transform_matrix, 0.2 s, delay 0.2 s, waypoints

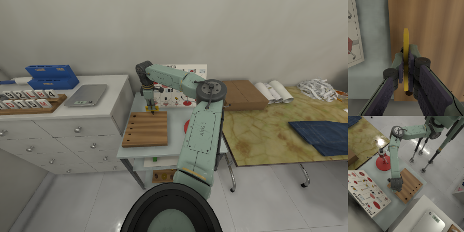R 808 109 93, 0 0 -100, -100 -1 0, 5. Base. Head -3 45. Camera 237 -4 585, 70 -4 -71, -5 -100 0
matrix: 0.008 -1.000 0.000 0.808 -1.000 -0.008 -0.001 0.109 0.001 0.000 -1.000 0.093; gripper: 0.005
base: 0.000 0.000 0.000
head: -0.050 0.792

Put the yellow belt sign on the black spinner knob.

matrix: -0.005 -1.000 -0.001 0.793 -1.000 0.005 0.001 0.071 -0.001 0.001 -1.000 0.185; gripper: 0.000
base: 0.000 0.001 0.000
head: -0.049 0.792
